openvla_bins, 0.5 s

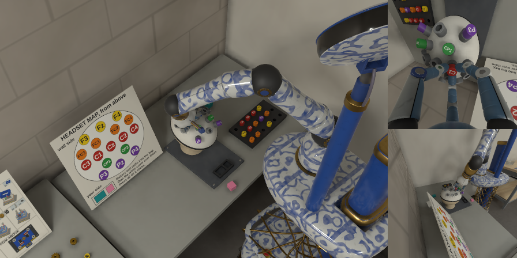R -20 -29 1731, 17 19 97, -93 35 9, 14, tips 0 -16 145, 13 7 146, -13 7 146. Base. Camera 2331, -1 -61 -79

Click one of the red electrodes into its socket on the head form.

127 127 127 128 128 128 0 128 132 125 122 126 123 134 125 123 128 128 128
